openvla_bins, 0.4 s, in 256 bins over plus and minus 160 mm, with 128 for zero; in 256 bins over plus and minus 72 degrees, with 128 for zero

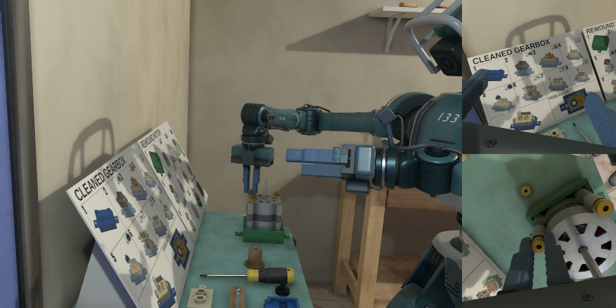R 56 98 1203, -4 98 20, 93 11 -34, 14. L 121 16 734, -93 -4 37, 35 22 91, 110. Base. Camera 453, 4 -98 -20

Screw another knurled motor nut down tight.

128 128 128 130 74 117 56 128 128 128 128 128 128 255 128 128 128
